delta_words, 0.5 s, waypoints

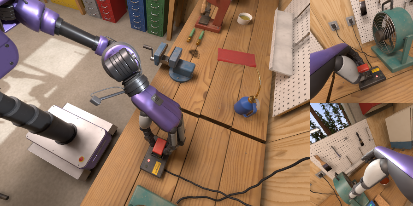R -231 269 -223, 87 47 14, 20 -6 -98, 168, tips 26 -19 216, 37 182 218, 7 183 219, -22 184 213, -49 181 180. L 17 570 105, 1 90 -43, -90 20 40, 35, tips 27 -50 217, 36 -112 220, 7 -110 219, -22 -106 213, -49 -110 191. Camera 681, -1 89 46, 100 1 0

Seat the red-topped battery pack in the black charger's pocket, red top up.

R down 1 L up 1 tipaway 0 close 15t503475493i499516496m500508497
